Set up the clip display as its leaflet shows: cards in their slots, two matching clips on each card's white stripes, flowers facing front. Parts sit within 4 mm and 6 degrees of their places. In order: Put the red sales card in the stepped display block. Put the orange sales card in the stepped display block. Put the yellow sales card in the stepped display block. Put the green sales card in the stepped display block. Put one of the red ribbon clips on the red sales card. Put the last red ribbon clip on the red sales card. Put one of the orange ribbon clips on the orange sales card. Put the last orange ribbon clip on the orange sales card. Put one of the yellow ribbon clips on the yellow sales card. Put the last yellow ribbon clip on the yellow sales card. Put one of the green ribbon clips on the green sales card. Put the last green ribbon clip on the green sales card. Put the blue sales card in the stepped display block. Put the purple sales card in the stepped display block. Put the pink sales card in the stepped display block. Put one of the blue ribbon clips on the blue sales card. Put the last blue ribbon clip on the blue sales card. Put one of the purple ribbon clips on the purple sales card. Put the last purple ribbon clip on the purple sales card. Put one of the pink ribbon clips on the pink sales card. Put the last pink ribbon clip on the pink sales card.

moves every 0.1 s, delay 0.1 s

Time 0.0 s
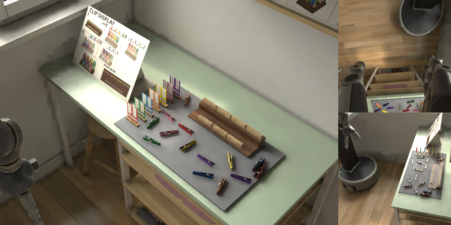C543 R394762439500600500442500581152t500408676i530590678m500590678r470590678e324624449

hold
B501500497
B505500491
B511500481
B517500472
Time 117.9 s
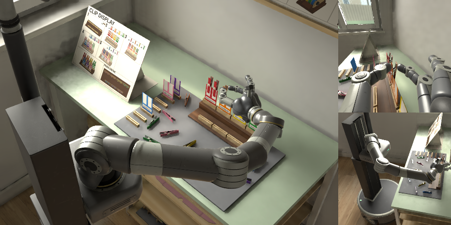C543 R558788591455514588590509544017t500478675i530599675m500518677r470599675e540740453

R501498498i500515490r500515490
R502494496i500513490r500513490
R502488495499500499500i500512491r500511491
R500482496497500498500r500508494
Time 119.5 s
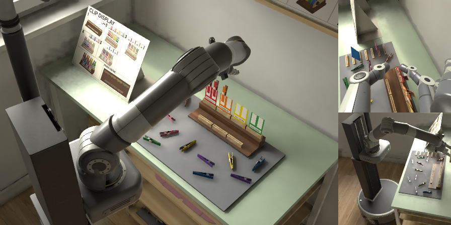C543 R536777607474581553592504539024t500475676i530625657m500523678r470623659e516680488

R479515517482500490500e472492548
R479522518482499490500e475501551
R479529517482499490500e477508552
R480533516482500490500e477514553
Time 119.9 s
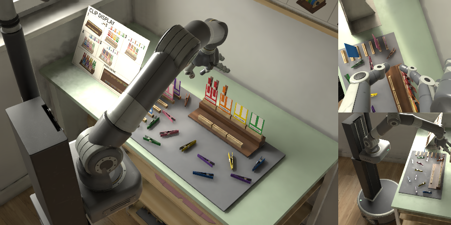C543 R527785614487595529592501539024t500475676i530625657m500523678r470623659e504676509

R480538516483500490500e479521553
R482544515484499491500
R486547511488499493500
R492547505493500496500
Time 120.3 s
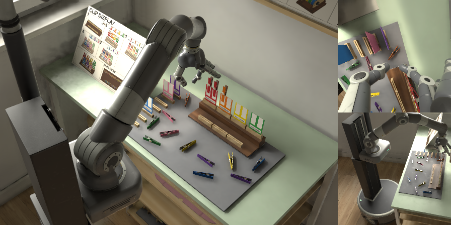C543 R519801621499600505592499540024t500475676i530625657m500523678r470623659e496685531

R497539501497500498500
R499527500
R499515500
R500507499
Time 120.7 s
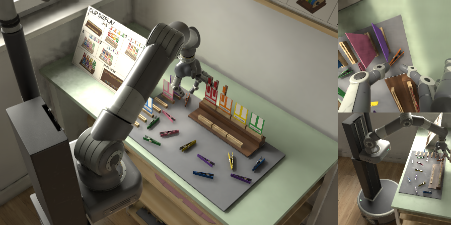C543 R518816622501600501592498540024t500475676i530625657m500523678r470623659e495694540

hold
R500501499
hold
hold
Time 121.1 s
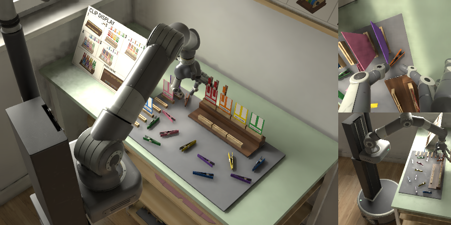C543 R518817621502600501592498540024t500475676i530625657m500523678r470623659e495695540

hold
R500503499500499500500t500498500m500502500
R500507499
R500511498500498500500
R500514498500498500500
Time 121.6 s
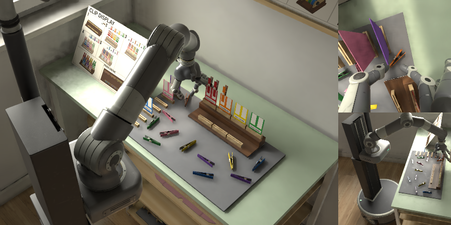C543 R518819621502600501591498541027t500474676i530625657m500524678r470623659e495695541

R499514498500498500500
R499512499
R500508500
R500504500
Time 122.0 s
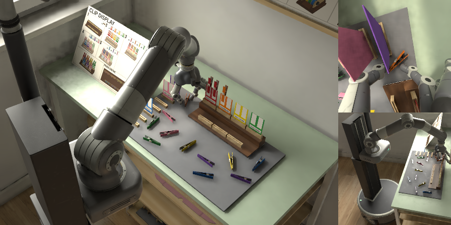C543 R517825620502600501590498543028t500474676i530625657m500524678r470623659e496698542

R500502500
hold
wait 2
Rt500505500m500495500r500502498
hold
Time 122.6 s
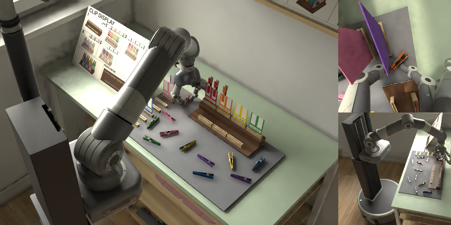C543 R517826620501600501590498543027t500474676i530625657m500524678r470623659e497699542

Rt500506500
Rt500506499m500495500
Rt500506499m500495500
Rt500506500m500495500
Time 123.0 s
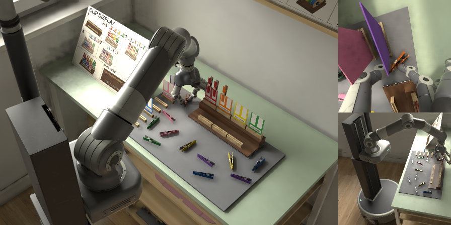C543 R517826620501600501590498543016t500479676i530625657m500518678r470622660e497699542

Rt500505500m500495500
Rt500505500m500495500
Rt500506500m500495500
Rt500503499m500497499
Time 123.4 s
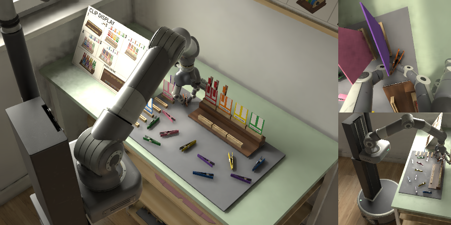C543 R517826620501600501590498543008t500483676i530625657m500514679r470622660e497699542

Rt500505498i500496503m500494497r500501499
R501501500t500507496i500493506m500489495r500496503
R501499500t500508496i500492506r500493506
R500496500t500508497i500492506m500489496r500492506
